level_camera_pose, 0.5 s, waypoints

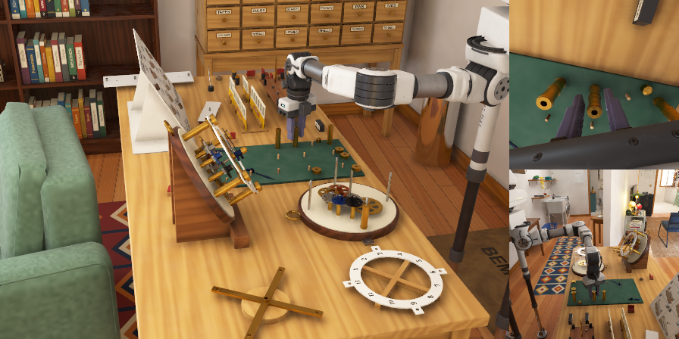R 139 798 1707, -1 100 0, 80 1 60, 29. Base. Camera 848, 1 48 88, 100 -2 0
R535700677499600500580501560029 B500500500

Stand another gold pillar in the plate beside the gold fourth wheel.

R535700677499600500580501560000
